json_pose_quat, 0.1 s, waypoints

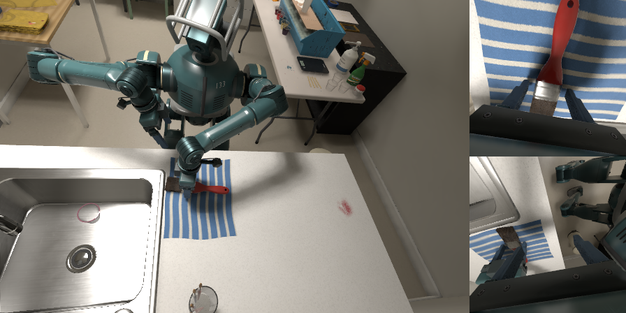R 332 -128 127, 1 36 -93, -100 2 -1, 98. L 473 -44 22, -1 1 -100, 99 -11 -1, 72. Base. Camera 849 -53 757, -55 20 -81, 8 98 19
{"right": {"position": [0.332, -0.128, 0.127], "rotation": [0.134, -0.688, 0.702, 0.126], "gripper": 0.098}, "left": {"position": [0.473, -0.044, 0.022], "rotation": [0.007, -0.747, -0.665, -0.002], "gripper": 0.072}, "base": [0.000, 0.000, 0.000]}

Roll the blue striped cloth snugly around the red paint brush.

{"right": {"position": [0.340, -0.118, 0.108], "rotation": [0.133, -0.689, 0.701, 0.127], "gripper": 0.049}, "left": {"position": [0.456, -0.027, 0.052], "rotation": [0.005, -0.745, -0.667, -0.003], "gripper": 0.044}}
